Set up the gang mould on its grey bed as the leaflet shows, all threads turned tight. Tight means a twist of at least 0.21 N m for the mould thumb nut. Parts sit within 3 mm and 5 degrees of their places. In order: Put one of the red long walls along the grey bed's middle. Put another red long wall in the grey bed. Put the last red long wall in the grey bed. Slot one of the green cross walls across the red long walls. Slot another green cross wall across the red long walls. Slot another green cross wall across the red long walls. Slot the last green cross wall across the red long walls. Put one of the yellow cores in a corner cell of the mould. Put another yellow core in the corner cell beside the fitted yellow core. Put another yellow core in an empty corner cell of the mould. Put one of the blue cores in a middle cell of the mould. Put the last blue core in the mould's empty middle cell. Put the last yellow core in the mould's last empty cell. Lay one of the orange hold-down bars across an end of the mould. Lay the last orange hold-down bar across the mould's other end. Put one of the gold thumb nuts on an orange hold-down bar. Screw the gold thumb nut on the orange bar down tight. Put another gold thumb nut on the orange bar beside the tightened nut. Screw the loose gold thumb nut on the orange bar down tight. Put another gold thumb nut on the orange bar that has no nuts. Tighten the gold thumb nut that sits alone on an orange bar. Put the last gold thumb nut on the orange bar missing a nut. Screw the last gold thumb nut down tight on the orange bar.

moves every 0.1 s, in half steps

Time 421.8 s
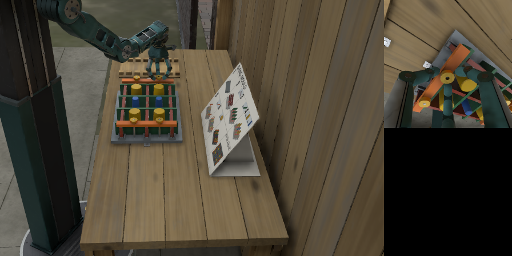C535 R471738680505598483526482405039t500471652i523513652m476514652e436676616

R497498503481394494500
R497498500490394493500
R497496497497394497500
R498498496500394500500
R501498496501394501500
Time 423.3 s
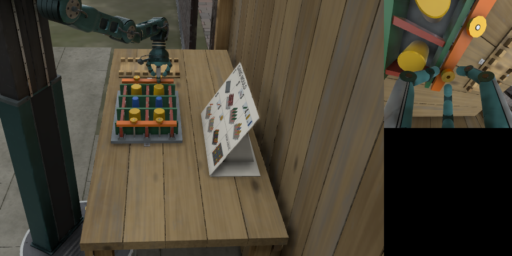C535 R471737679497597524488476596041t500471653i525514652m475514652e439661627

R501500501500394500500
R503500500500394500500
R501500501500394500500
R500500503500394500500
R500500503500394500500
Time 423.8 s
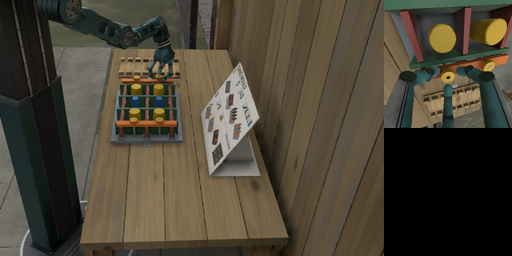C535 R471737680478597510413476542041t500471653i525514652m475514652e436666625

R500500503500394500500
R500502503500394500500
R500500503501396499500
R500500500501412499500
R500500500500434500500
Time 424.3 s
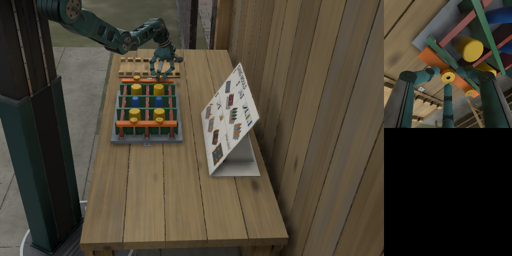C535 R471737680479597489413476457041t500471653i525514652m475514652e435670622

R500500500500462500500
R500500500
hold
hold
R499500499501504501500t500506500i496497500m504498500
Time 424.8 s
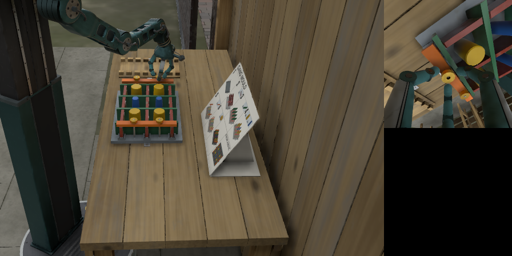C535 R471737680480597487418476448041t500471653i525514652m475514652e435671622

R499500499501508501500t500511500i491495500m509495500
R500500497501514501500t500512500i490494500m510494500
R500500497499522501500t500503499i496498499m503498499
R498502496499542501500t500505496i495497496m505497496
R498502496500562500500t500509494i490494493m510494493
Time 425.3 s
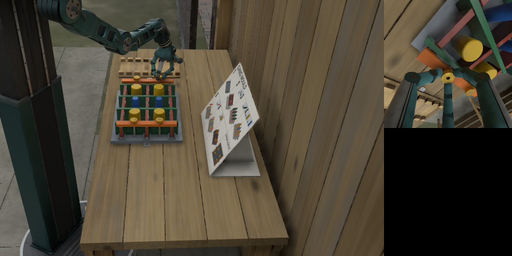C535 R471737680476597493408475471026t500479652i518510652m481511652e435671622

R498500496500586500500t500510495i489494494m512493494
R498498496499604501500
R497500497499614501500
R497500497500616500500i491495496
R497498497499614499500
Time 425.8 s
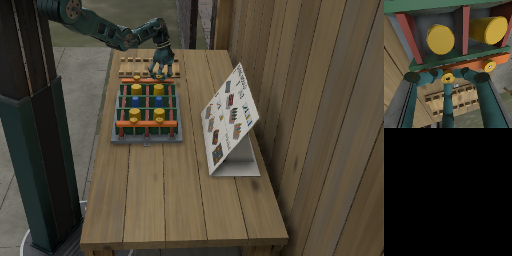C535 R471738679481597517425475562024t500480651i517510651m482511651e436668624

R496498499499614501500
R497500500499614501500
R497498500499616501500
R497498500500616500500
R497498500500614500500
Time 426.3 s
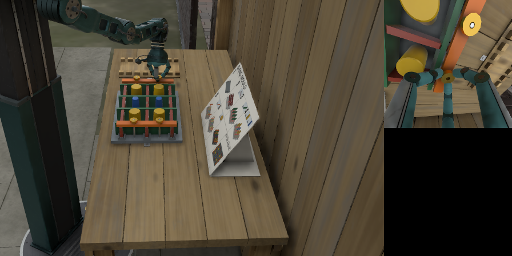C535 R470738679505597524519475595024t500480651i517510651m482510651e438662627

R499498501499614501500
R499498501500616503500
R499498501500616500500
R500498503500614500500
R500498503500616500500
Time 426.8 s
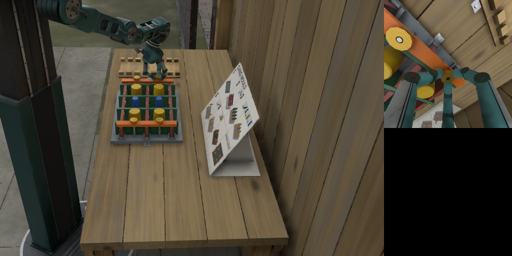C535 R470738680523597507593476529024t500480651i517510651m482510651e440662626

R501498501500616500500
R501498501500616500500
R501498501500616500500
R503498500501616499500t500508497i490494495m511493494
R503498500501614499500
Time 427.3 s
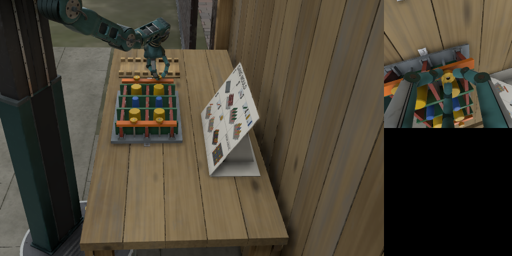C535 R471738680516597483569476432024t500479652i517510651m482510651e439667623

R503498500501614499500
R503500500500612500500
R501500499500594500500m510493494
R501498499500570497500m510493494
R499498499500538497500m510493494
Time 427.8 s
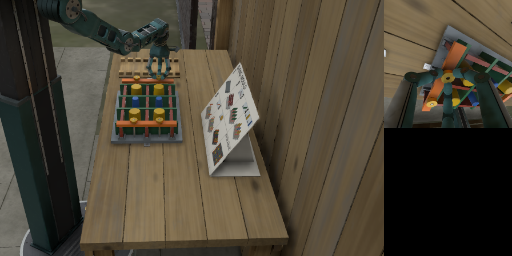C535 R471738680497597476496476403024t500479652i517510651m482510651e437670621

R499498499500514497500m510492494
Rm510492495
Rm510492495
R499498499499498499500t500506497i492496496m508494496
R499500499499492499500t500502499i497498499m503498499
R499500499499480499500t500499500i501500500m499500500
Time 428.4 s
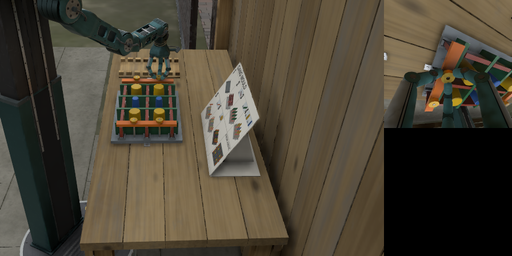C535 R471738680498597476494476403025t500479652i518510651m482510651e437671621

R497500497501460499500t500499500i501501500m499501500
R497500497501438499500t500498500i502501500m498501500
R497500497499412499500t500498500m498501500
R497498497499394499500t500495500i504502500m496502500
R499498499500386500500i504502500m496502500
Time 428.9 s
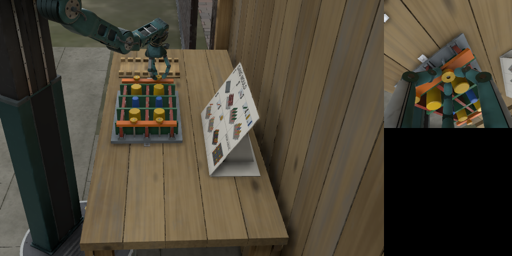C535 R470738680514597480555476420032t500475652i521512652m479512652e437669621

R500498497501384501500t500496500i504503500
R500498497501384501500m497502501
R500500497500384500500
R500500497500384500500
R500498497500384500500
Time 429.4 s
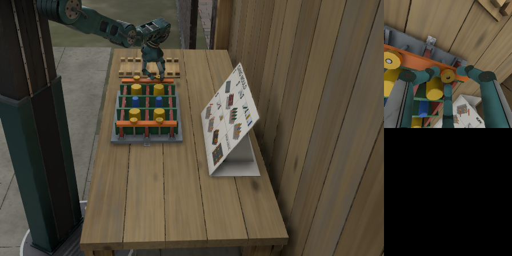C535 R471737680524597503596476512041t500472652i525514652m475514652e440664625

R501498496500384500500
R503498497500384500500
R501500499500386500500
R500500500500384500500
R500500500500384500500
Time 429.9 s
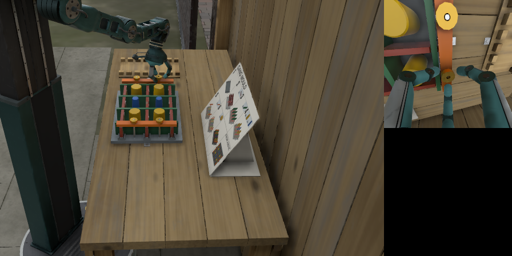C535 R471737679508597523535476591041t500471652i525515652m475514652e440661627

R503500500501384499500
R503500500501384499500
R501500501500384500500
R501498501500384500500
R501500501500386500500
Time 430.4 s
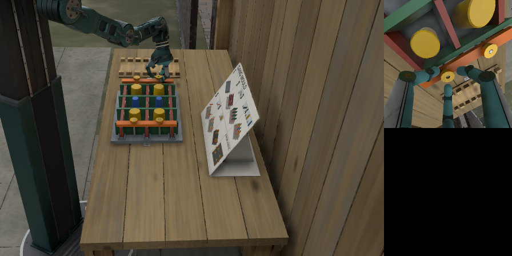C535 R471737680483597519436475572041t500471652i525515652m475514652e437665625

R500502503501386499500
R500500503501384499500
R499500501501384499500
R500500503501388499500
R500500500501406499500
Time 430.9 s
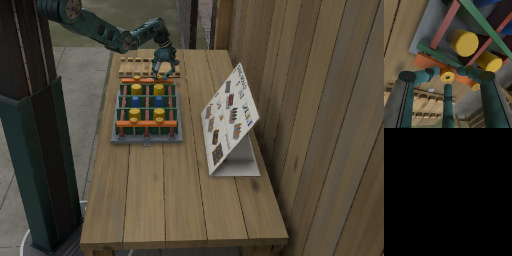C535 R471737680476597495406475478041t500472652i525515652m475514652e435670622

R501498501501430499500
R500500500500462500500
hold
hold
R501500499500500500500
hold
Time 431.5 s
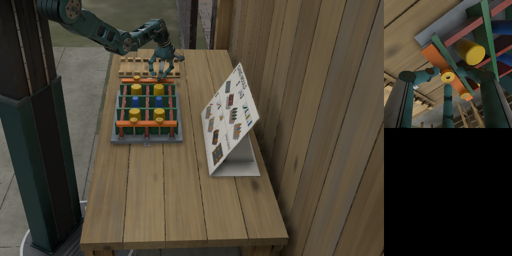C535 R471737680479597487418476448041t500472652i525515652m475514652e435671621

hold
R499500499500504500500t500502500i498499500m502499500
R499500499500506500500t500507500i494496500m507496500
R499500499500512500500t500511501i491495501m510494500
R500500500500522500500t500510501i490494501m509495500
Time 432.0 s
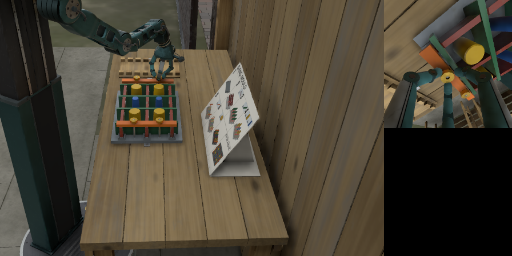C535 R471737680478597489415476454027t500478653i519511653m481511653e435671621

R500500500500542500500t500502499i497498498m504498498
R500502497499562501500t500504496i494496495m508495495
R498502496499588501500t500509494i489494492m513492492
R498502496500606500500t500506497i494497497m508495496
R500500497500614500500
